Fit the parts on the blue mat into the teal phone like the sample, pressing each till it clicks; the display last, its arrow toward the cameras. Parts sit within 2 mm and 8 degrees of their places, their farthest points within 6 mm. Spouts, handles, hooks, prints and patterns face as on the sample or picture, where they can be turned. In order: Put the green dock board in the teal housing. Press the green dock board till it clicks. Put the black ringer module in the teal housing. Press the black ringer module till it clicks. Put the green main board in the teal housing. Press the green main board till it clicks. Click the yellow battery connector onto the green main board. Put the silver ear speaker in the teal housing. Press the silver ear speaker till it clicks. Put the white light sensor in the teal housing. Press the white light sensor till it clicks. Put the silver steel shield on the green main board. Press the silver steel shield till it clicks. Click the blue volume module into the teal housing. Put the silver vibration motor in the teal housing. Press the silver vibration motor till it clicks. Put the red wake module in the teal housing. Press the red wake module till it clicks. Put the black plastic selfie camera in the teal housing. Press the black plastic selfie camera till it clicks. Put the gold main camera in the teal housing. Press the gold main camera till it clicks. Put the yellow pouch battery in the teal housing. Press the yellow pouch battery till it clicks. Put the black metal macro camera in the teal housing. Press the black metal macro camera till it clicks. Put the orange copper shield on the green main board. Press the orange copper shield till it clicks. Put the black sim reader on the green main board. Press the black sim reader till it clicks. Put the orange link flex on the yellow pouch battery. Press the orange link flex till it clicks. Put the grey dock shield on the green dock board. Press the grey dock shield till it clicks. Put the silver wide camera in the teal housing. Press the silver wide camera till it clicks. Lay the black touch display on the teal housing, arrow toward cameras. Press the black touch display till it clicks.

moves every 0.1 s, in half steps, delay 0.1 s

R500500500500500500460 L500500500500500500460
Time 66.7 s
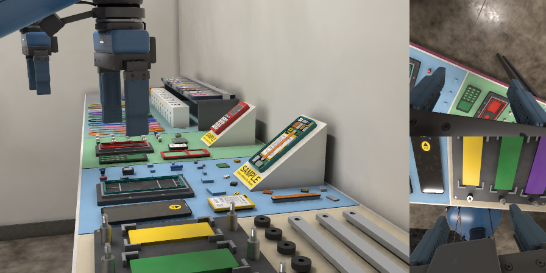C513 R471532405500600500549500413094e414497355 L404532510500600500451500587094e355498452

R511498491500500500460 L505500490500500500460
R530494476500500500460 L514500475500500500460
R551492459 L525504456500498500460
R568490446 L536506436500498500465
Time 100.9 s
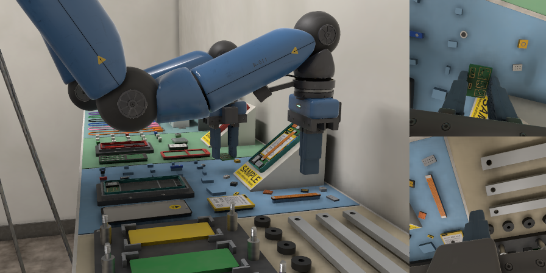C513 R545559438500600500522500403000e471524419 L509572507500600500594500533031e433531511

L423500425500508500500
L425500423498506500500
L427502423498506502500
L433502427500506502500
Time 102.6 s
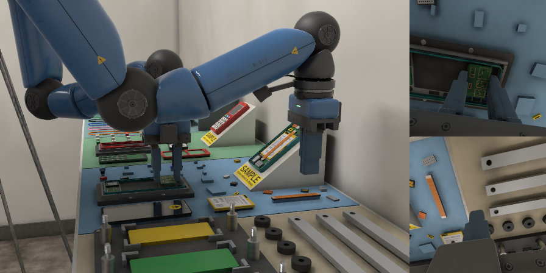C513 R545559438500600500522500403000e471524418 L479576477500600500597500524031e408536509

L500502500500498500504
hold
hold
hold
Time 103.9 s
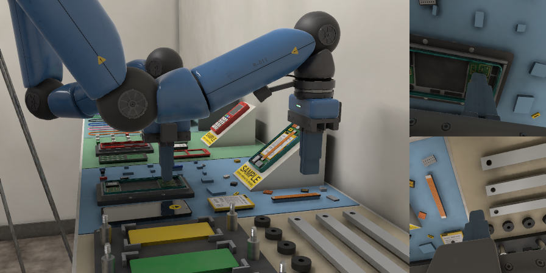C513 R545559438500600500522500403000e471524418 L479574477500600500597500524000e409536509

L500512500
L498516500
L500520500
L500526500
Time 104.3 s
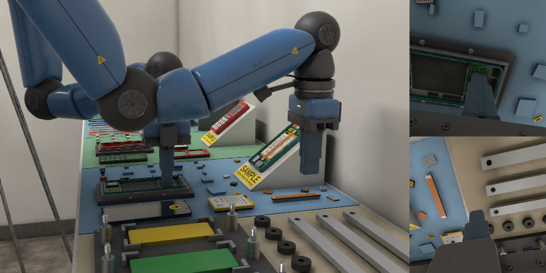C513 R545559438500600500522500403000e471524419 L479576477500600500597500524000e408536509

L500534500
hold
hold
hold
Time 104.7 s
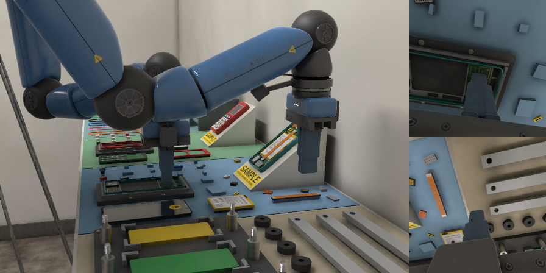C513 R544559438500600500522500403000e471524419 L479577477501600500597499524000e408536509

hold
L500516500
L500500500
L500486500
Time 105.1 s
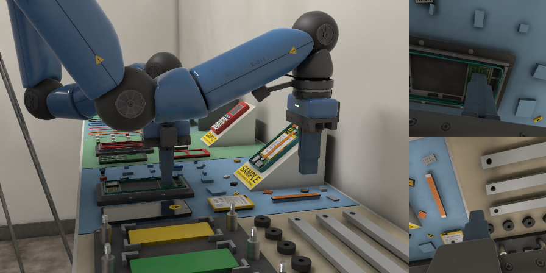C513 R544559438500600500522500403000e471524418 L479577477500600500597500524000e408536509

L502476498500500500513
L508474497500506498500
L518482495500512498500
L535490492500520500500
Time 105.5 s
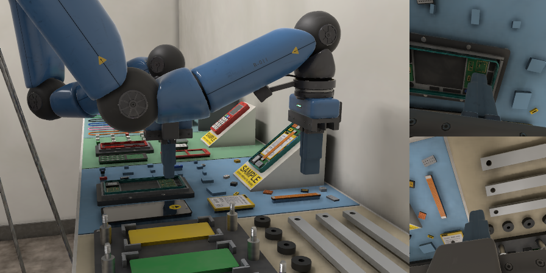C513 R545559438500600500522500403000e471524418 L481572477500600500598500521000e410536508

L549498489500528502500
L557500486500532500500
L559500486500532500500
L557498486500532500500
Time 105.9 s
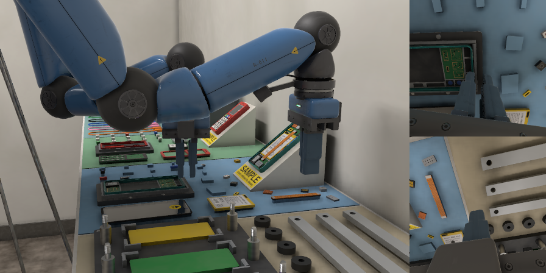C513 R545559438500600500522500403000e471524419 L491572474500600500600500500013e419534505

L557498486500534498500
L559500486500534498500
L559500486500532500500
L555502488500530500500
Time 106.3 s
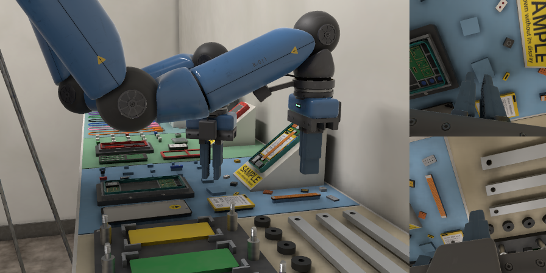C513 R544559438500600500522500403000e471524419 L504572471500600500597500475013e431531500

L547504489500528498500
L535506490498520498500
L522506493498514500500
L512502497
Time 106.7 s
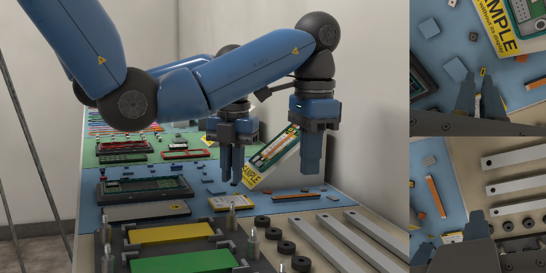C513 R545559438500600500522500403000e471524419 L513573468500600500591500458013e439527497

L504500500
hold
L498500500
hold
hold
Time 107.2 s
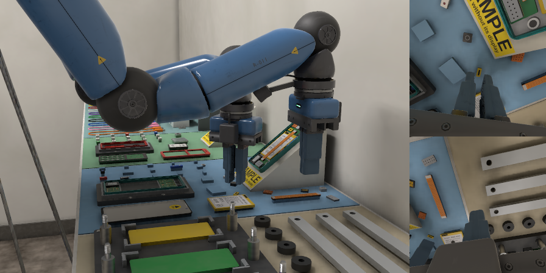C513 R545559438500600500522500403000e471524418 L514573468500600499590500456013e441526497

hold
L498500498
hold
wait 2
L502514500
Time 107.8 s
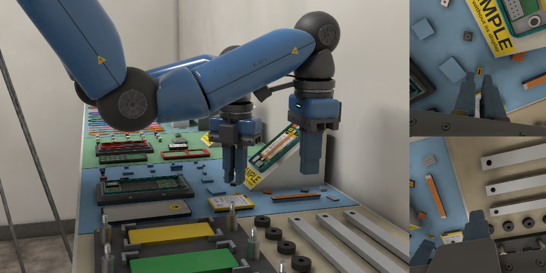C513 R545559438500600500522500403000e471524418 L514573468500600499590500456013e441526497

L502528500
L502528500
L500522500
L500512500
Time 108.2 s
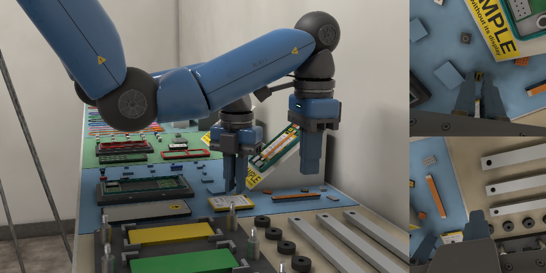C513 R545559438500600500522500403000e471524418 L515578468500600500590500456013e441526497

L500506500
L500502500
hold
L500500500500502500487
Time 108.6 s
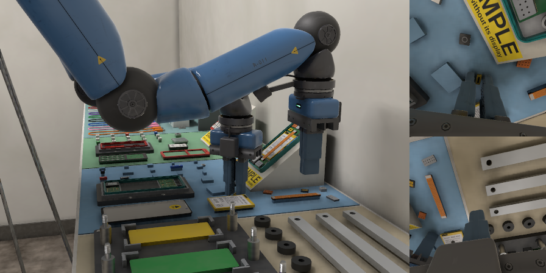C513 R545559438500600500522500403000e471524418 L515580468500600500590500456013e440527497

hold
hold
hold
L500496500
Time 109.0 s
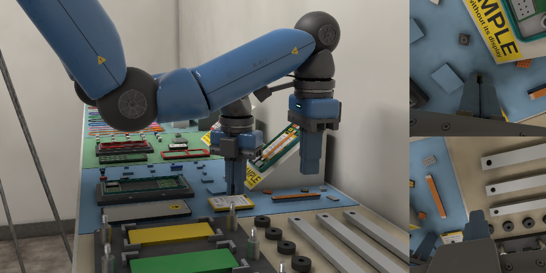C513 R545559438500600500522500403000e471524418 L515580468500600500589500455006e441526497

L500480500
L498466502500498500500
L488466503500494500500
L474472506500488500500
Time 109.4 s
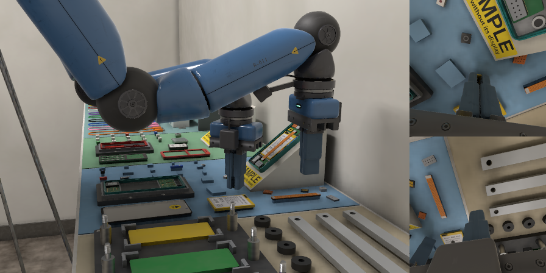C513 R545559438500600500522500403000e471524418 L514575468500600499590500456006e441526497

L459482511502480500500
L447492515502472500500
L439496516500468500500
L437498518500468500500
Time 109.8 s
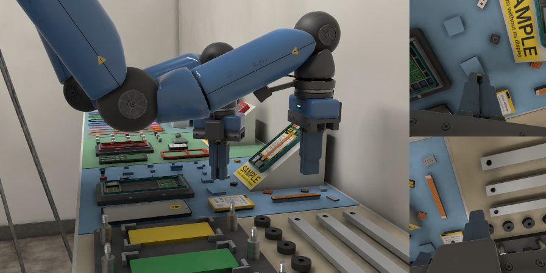C513 R545559438500600500522500403000e471524418 L505572471500600500596500472006e434530499

L435500518500468502500
L435500518500466502500
L435500518500466500500
L437502516500468500500
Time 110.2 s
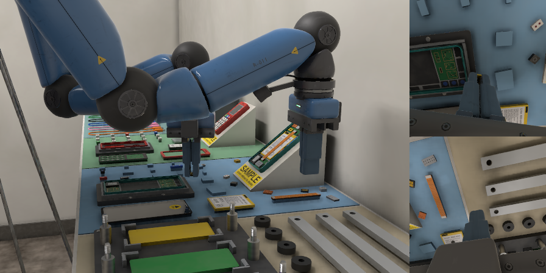C513 R545559438500600500522500403000e471524418 L491572475500600500600500497006e421534504

L441502516500470502500
L447502515500472502500
L459504511500478500500
L474506506500486500500
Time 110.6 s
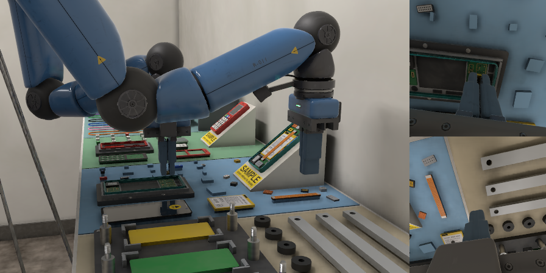C513 R545559438500600500522500403000e471524419 L478572478500600500598500520006e409536509

L486504503
hold
hold
hold
hold
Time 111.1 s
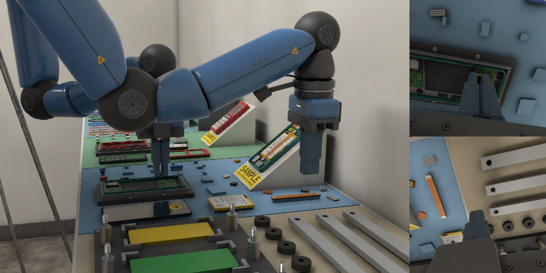C513 R545559438500600500522500403000e471524418 L476573479500600500597500524006e405536510

L500506500
L502512500
L500512500500498500500
L500510500
L500510500
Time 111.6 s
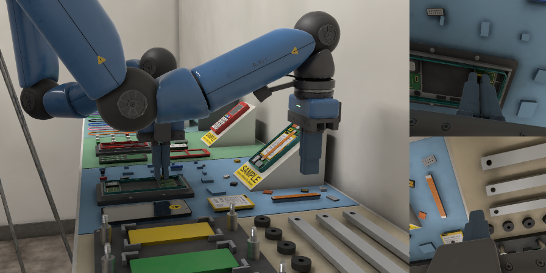C513 R545559438500600500522500403000e471524418 L476575479500600500597500524006e405536510

L500508500
L500508500
L500512500
L500518500
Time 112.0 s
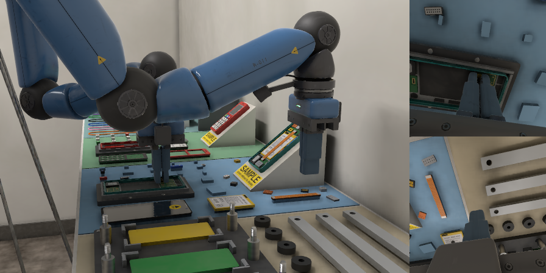C513 R545559438500600500522500403000e471524418 L476576479500600500597500524006e405536511

L500522500
hold
hold
L500510502
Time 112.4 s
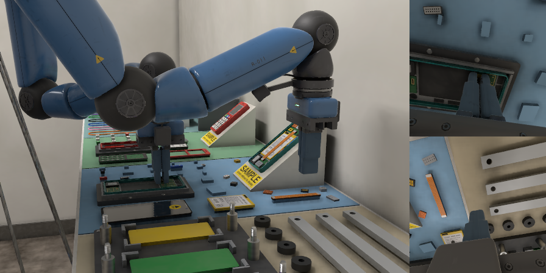C513 R544559438500600500522500403000e471524419 L476577479501600500597499525006e405536511

L498502502500500502510
L498498502500500500506
hold
L500498500
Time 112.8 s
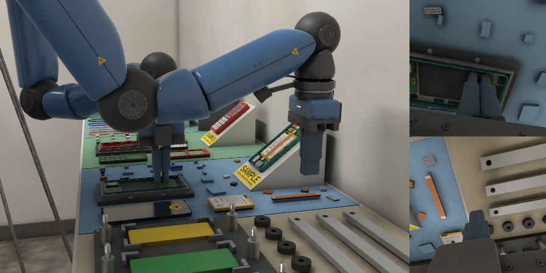C513 R545560438500600500522500403000e471524418 L476577479500600500597500524006e405536511

hold
hold
hold
hold
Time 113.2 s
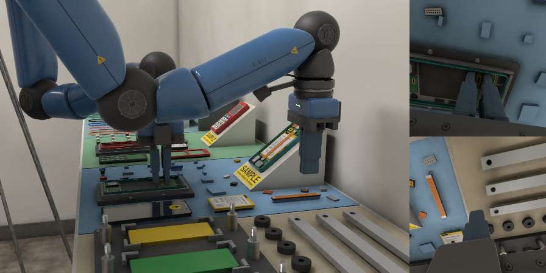C513 R544559438500600500522500403000e471524419 L476576479500600500597500524012e405536511

hold
hold
L498488500
L498476500500500500522
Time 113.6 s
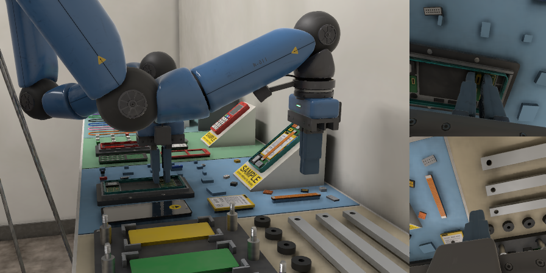C513 R545559438500600500522500403000e471524419 L476576479500600500597500524012e405536511

L494476504500496500500
L485484509500488500500
L473492516500482502500
L464498522500476502500
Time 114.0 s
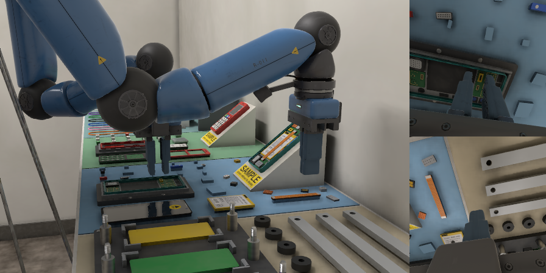C513 R545559438500600500522500403000e471524418 L474572481500600500595500530026e404536511

L460500525500472500500
L460500527500470500500
L458500527500470500500
L458500525500470500500
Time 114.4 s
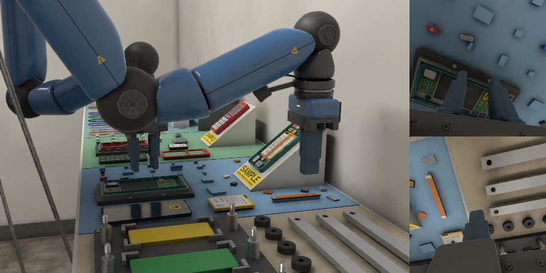C513 R545559438500600500522500403000e471524418 L465572486500600499587500550034e395536514

L462502524502472500500
L466506522502474500500
L475508516500480500500
L483506511500488500500
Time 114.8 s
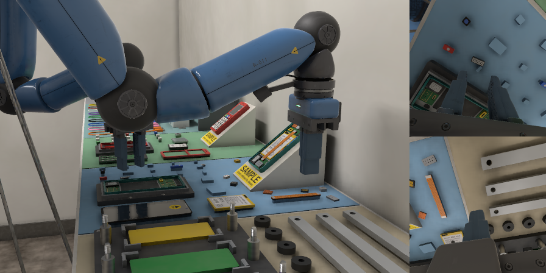C513 R545559438500600500522500403000e471524418 L457573492500600500575500567034e386535518

L492504505
L498500502500498500500
hold
hold
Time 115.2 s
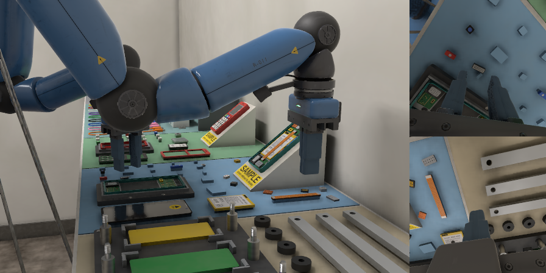C513 R545559438500600500522500403000e471524418 L456573493500600500572500570034e383534519

L500502500496500498500
L500504500491500491500
L498504500485502485500
L498504500483502483500
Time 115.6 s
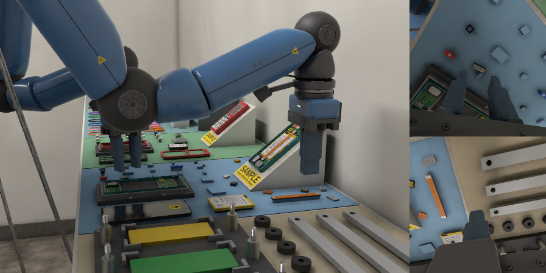C513 R545559438500600500522500403000e471524418 L456574493505600495572500569034e380533519

L500504500481500481500
L500504500481500481500
L500504500487500485500
L500504500491500491500
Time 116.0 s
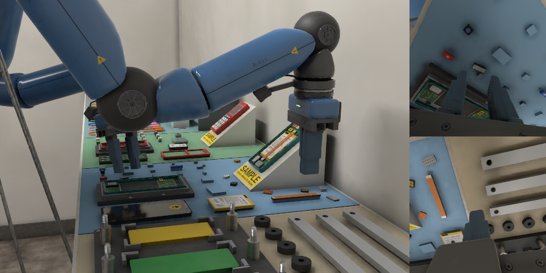C513 R544559438500600500522500403000e471524418 L456575493518597481572500569034e369530518

L500514500494500496500
L500524500
L498520500
L498510500
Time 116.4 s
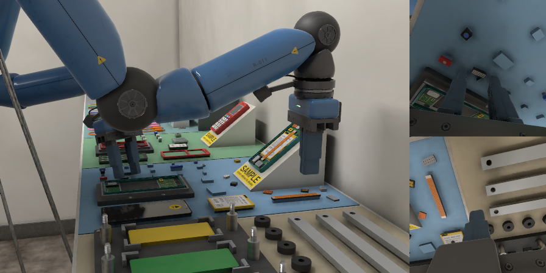C513 R545559438500600500522500403000e471524418 L456578493520595478572500569034e365528517

hold
L500500500
L500500500500500500466
hold
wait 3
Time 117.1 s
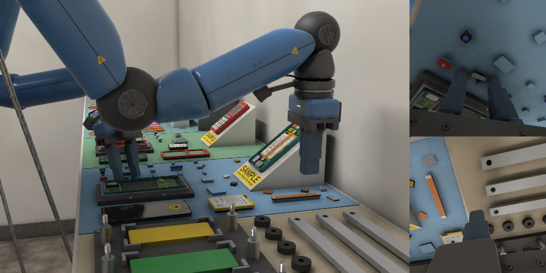C513 R545559438500600500522500403000e471524418 L456579493520595478572500569034e365528517

hold
L500496500
L500488500
L504482502
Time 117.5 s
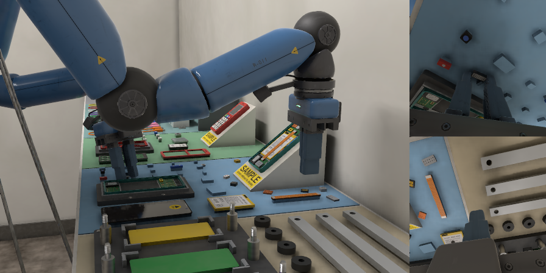C513 R545559438500600500522500403000e471524418 L456579493520595478572500569022e365528517

L517488517
L532494530
L534498532
L526502526
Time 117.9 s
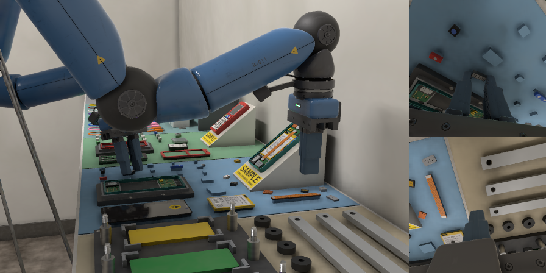C513 R544559438500600500522500403000e471524418 L459576496520595478572500569022e368530514

L513510515
L504516504502500500510
L500512500
hold
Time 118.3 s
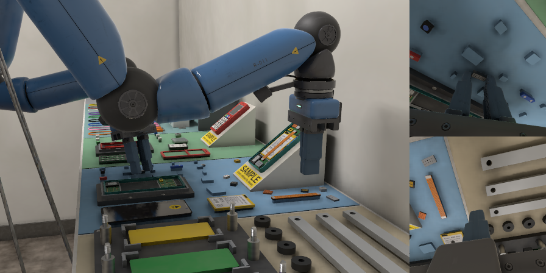C513 R545559438500600500522500403000e471524418 L463578500520596479572500569022e372531511

hold
L498500500
hold
L500498500
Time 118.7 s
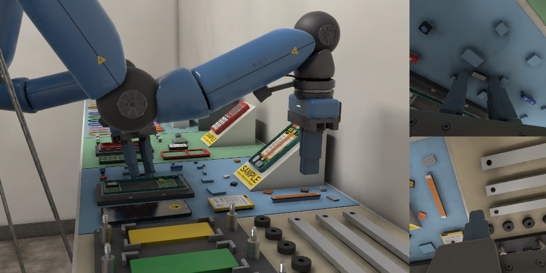C513 R545559438500600500522500403000e471524418 L463579500520596479572500569032e372531512

L500484500
L500472500
L500478500504500502500
L500490500507500509500
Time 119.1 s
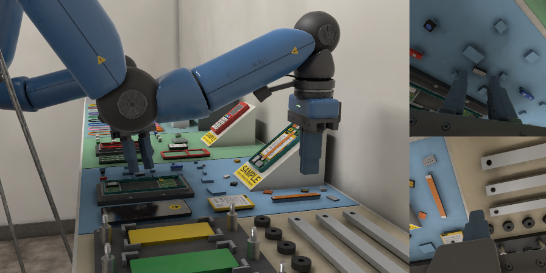C513 R545559438500600500522500403000e471524418 L463576500520596479572500569032e372531512

L500496500513500515500
L502496500517500517500
L500496500519500519500
L500494500519500517500
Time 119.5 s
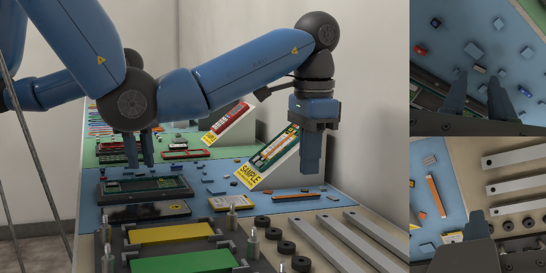C513 R545559438500600500522500403000e471524418 L463574500511599488572500569032e379533514

L500496500515500515500
L500496500509500511503
hold
hold
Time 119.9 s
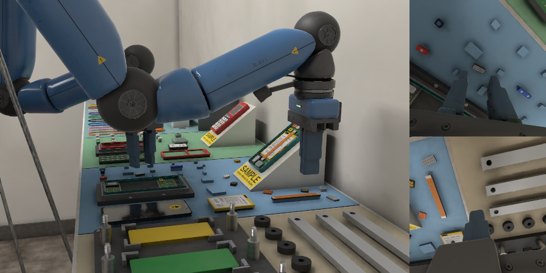C513 R545559438500600500522500403000e471524418 L463573500501600499572500569032e387535515

L498500500500500500500
hold
hold
hold
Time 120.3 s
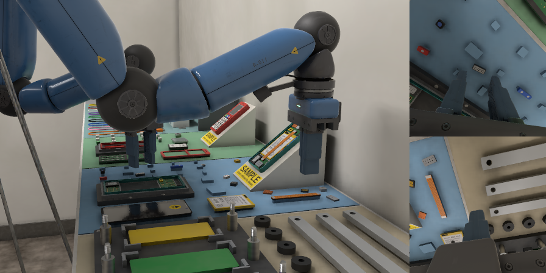C513 R545559438500600500522500403000e471524418 L463573500500600500572500569035e387535515

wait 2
L500502500500510500496
L498506498500520500500
L498508498500528500500
L496510500500534500500
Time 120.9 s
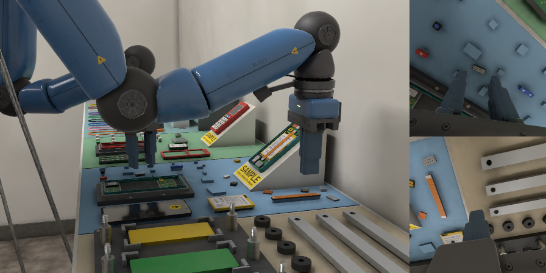C513 R545559438500600500522500403000e471524418 L463574500500600500577500564035e387535515

L496508500500530500500
L498506500500522500500
L500502500500512500500
L500502500
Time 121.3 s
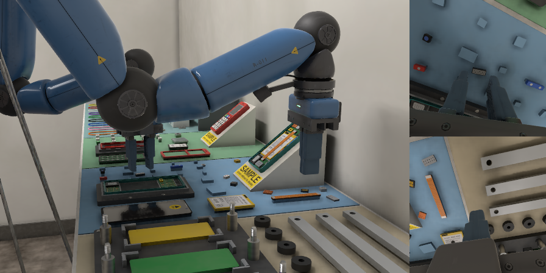C513 R545559438500600500522500403000e471524418 L462576499500600500589500545031e386535515

L500512500
L498520500
L498516500
L500508500
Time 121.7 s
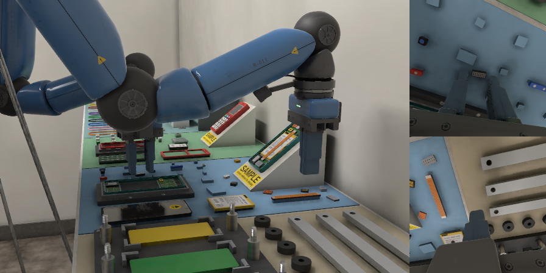C513 R545559438500600500522500403000e471524418 L462578499500600500590500544031e385535515

hold
hold
L500500500500500500469
hold
hold
